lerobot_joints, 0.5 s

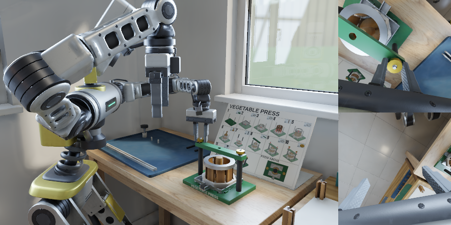R joints 148 61 -108 104 -55 115 -134, 330 -301 404, 0 0 -100, 0 100 0, 110. L joints 94 42 -88 107 -86 93 -45, 424 156 178, 0 -1 -100, -94 33 0, 29. Torso joints 346. Base. Camera 421 -934 535, -11 97 -22, 99 11 -2
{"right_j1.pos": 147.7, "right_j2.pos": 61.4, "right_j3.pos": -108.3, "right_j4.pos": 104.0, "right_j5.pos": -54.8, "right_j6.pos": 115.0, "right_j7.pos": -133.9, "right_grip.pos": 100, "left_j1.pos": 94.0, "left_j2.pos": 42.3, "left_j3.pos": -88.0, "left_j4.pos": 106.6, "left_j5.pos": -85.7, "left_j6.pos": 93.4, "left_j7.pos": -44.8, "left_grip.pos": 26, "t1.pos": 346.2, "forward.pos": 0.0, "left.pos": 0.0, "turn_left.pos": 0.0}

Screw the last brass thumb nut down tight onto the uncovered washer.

{"right_j1.pos": 147.6, "right_j2.pos": 61.4, "right_j3.pos": -108.3, "right_j4.pos": 104.0, "right_j5.pos": -54.9, "right_j6.pos": 114.9, "right_j7.pos": -133.9, "right_grip.pos": 100, "left_j1.pos": 92.3, "left_j2.pos": 42.1, "left_j3.pos": -85.9, "left_j4.pos": 106.4, "left_j5.pos": -86.5, "left_j6.pos": 94.9, "left_j7.pos": -108.3, "left_grip.pos": 0, "t1.pos": 346.4, "forward.pos": -0.1, "left.pos": 0.0, "turn_left.pos": 0.0}
